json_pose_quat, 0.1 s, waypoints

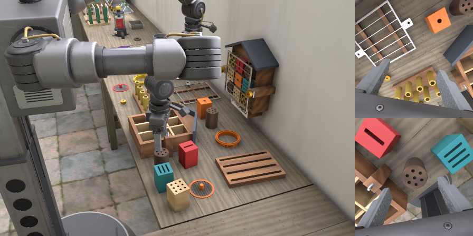R 380 -140 931, 0 0 -100, -39 -92 0, 76. L 599 262 1047, 0 0 -100, -61 -79 0, 76. Base. Camera 231 -1013 1585, 19 82 -54, 97 -23 0
{"right": {"position": [0.380, -0.140, 0.931], "rotation": [0.001, -0.980, 0.199, 0.002], "gripper": 0.076}, "left": {"position": [0.599, 0.262, 1.047], "rotation": [0.001, 0.946, -0.323, -0.001], "gripper": 0.076}, "base": [0.000, 0.000, 0.000]}

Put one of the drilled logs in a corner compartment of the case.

{"right": {"position": [0.380, -0.142, 0.900], "rotation": [0.002, -0.981, 0.196, 0.000]}, "left": {"position": [0.599, 0.263, 1.046]}}
